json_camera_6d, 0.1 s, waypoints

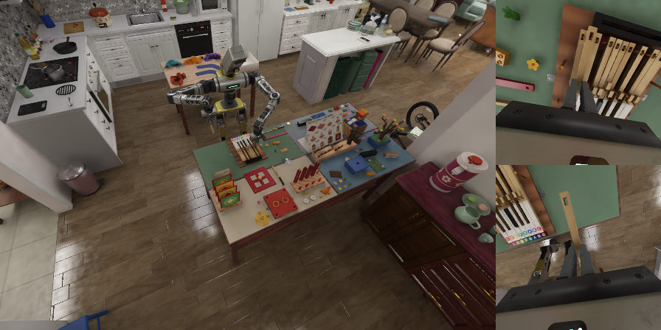R -298 -336 1648, -3 60 80, -94 26 -23, 8. L 75 -188 1785, -2 61 80, -91 33 -27, 8. Base. Camera 1407, 3 -60 -80
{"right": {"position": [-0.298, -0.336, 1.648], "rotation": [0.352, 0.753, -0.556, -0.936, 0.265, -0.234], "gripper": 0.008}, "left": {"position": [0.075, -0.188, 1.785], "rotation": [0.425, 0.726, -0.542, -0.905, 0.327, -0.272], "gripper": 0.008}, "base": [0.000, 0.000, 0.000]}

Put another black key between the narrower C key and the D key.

{"right": {"position": [-0.298, -0.336, 1.647], "rotation": [0.353, 0.752, -0.556, -0.935, 0.267, -0.233], "gripper": 0.000}, "left": {"position": [0.071, -0.185, 1.788], "rotation": [0.425, 0.722, -0.547, -0.905, 0.327, -0.272], "gripper": 0.000}, "base": [0.000, 0.000, 0.000]}
